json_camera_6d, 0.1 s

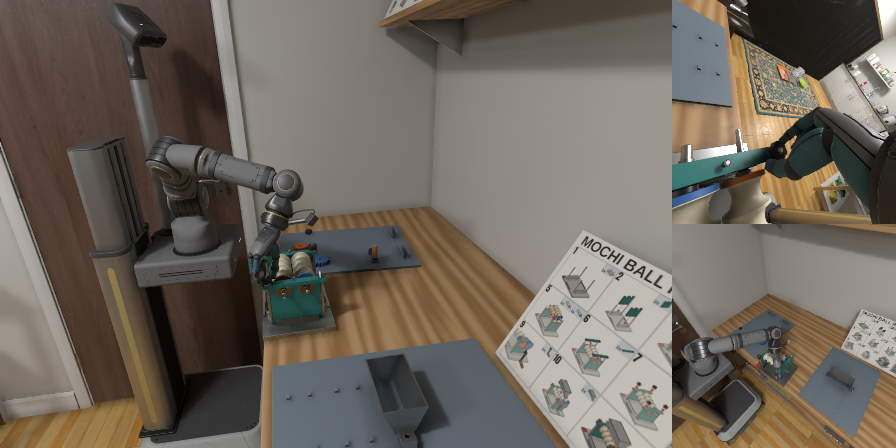R -157 122 892, 5 93 37, -64 31 -71, 15, tips 13 20 104, 12 59 105, 5 36 62. Base. Camera 1391, -5 -93 -37
{"arm": {"position": [-0.157, 0.122, 0.892], "rotation": [0.770, 0.198, -0.606, -0.636, 0.314, -0.705], "gripper": 0.015, "thumb": [0.013, 0.020, 0.104], "index": [0.012, 0.059, 0.105], "middle": [0.005, 0.036, 0.062]}, "base": [0.000, 0.000, 0.000]}

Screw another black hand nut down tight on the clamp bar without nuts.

{"arm": {"position": [-0.157, 0.122, 0.891], "rotation": [0.769, 0.199, -0.607, -0.637, 0.313, -0.705], "gripper": 0.016, "thumb": [0.013, 0.020, 0.104], "index": [0.012, 0.060, 0.105], "middle": [0.005, 0.036, 0.062]}, "base": [0.000, 0.000, 0.000]}
